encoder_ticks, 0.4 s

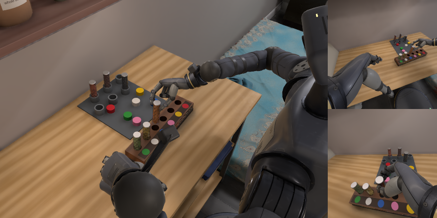R joints 43 56 -56 127 34 -49 98, 507 -98 160, 13 71 -69, 98 -18 0, 23, tips 15 28 124, 24 67 125, 7 66 125, -10 43 57, -21 41 52. L joints 2 73 44 132 110 -92 50, 334 286 363, -12 -50 -86, -99 10 8, 96, tips 15 12 123, 21 -106 124, 4 -106 125, -13 -107 122, -28 -104 102. Torso joints 689. Base. Camera 144 569 907, 32 -63 -71, -87 -50 5
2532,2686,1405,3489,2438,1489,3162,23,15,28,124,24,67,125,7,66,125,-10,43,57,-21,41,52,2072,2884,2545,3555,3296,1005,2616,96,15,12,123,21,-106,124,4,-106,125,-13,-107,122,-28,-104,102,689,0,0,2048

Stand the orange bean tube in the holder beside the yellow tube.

2518,2662,1398,3486,2407,1482,3168,8,16,34,122,23,64,125,7,64,124,-10,43,57,-21,41,52,2072,2883,2545,3555,3296,1005,2615,96,15,12,123,21,-106,124,4,-106,125,-13,-107,122,-28,-104,102,689,0,0,2048
